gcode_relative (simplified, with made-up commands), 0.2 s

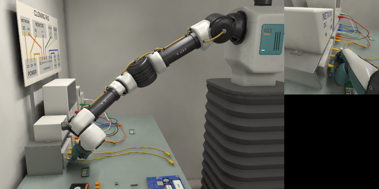R 22 -765 19, -8 -56 -82, -100 6 5, 0, tips 13 37 105, 18 56 109, 7 45 62, -10 43 56, -22 42 51. Base. Camera 878 -542 470, -97 8 -21, 8 100 0

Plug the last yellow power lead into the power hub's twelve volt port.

G91 G1 X1.9 Y-0.9 Z0.9 A0.0 B0.0 C0.0 S0.2
